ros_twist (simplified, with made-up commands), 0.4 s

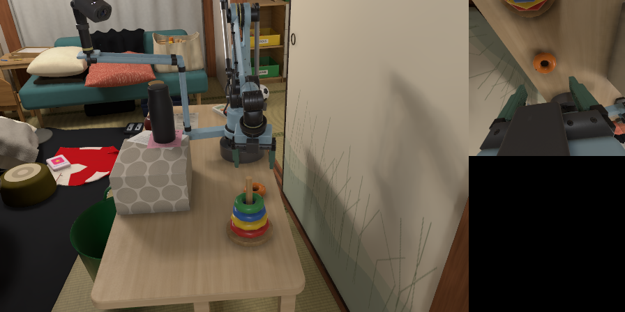R 252 -22 759, -25 8 -97, -31 -95 0, 86. Camera 1140 -246 1308, -85 16 -50, 20 98 -3

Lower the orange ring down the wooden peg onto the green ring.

twist: {linear: {x: -0.002, y: 0.000, z: -0.065}, angular: {x: 0.00, y: 0.00, z: 0.00}}
gripper: {position: 0.086}
